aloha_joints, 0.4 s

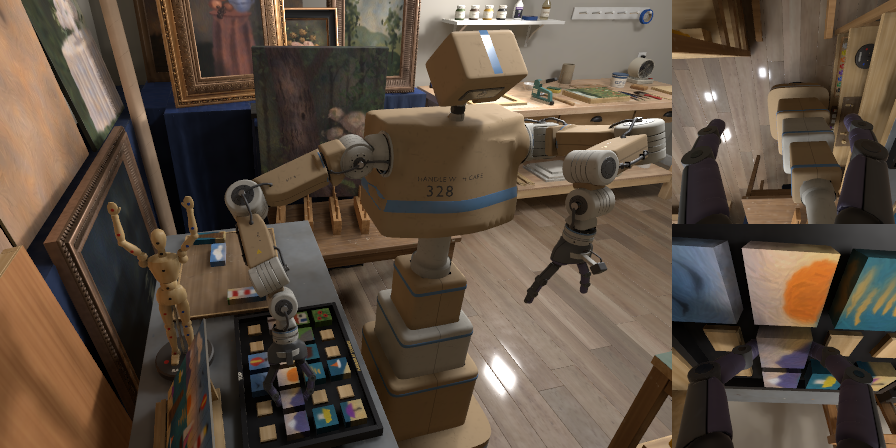R joints 2 75 -34 97 -36 -20 -1, 335 -510 773, 38 0 -93, 0 100 0, 46, tips 0 -32 146, 0 31 147. L joints 110 7 -101 88 -83 20 -100, 395 104 1023, 0 0 -100, 0 -100 0, 126, tips 0 75 146, 0 -74 147. Torso joints 534. Base. Camera 1009 -596 1648, -83 23 -50, 25 97 2
[1.926, 0.129, -1.757, 1.537, -1.441, 0.341, -1.743, 1.00, 0.000, 0.075, 0.146, 0.000, -0.074, 0.147, 0.037, 1.314, -0.589, 1.699, -0.626, -0.345, -0.021, 0.36, 0.000, -0.032, 0.146, 0.000, 0.031, 0.147, 0.534, 0.000, 0.000, 0.000]

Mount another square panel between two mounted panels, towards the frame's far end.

[1.926, 0.128, -1.757, 1.536, -1.441, 0.342, -1.743, 1.00, 0.000, 0.075, 0.146, 0.000, -0.074, 0.147, 0.038, 1.320, -0.586, 1.704, -0.630, -0.343, -0.016, 0.38, 0.000, -0.034, 0.146, 0.000, 0.033, 0.147, 0.534, 0.000, 0.000, 0.000]
